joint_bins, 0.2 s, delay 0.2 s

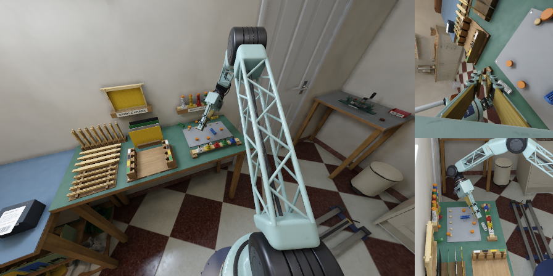R joints 18 56 75 30 92 -60, 790 -65 141, -42 66 -63, 32 -54 -78, 11. Torso joints 160. Camera 58 179 710, 70 -28 -66, -37 -93 0

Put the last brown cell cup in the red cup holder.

142 129 149 155 127 155 0 128
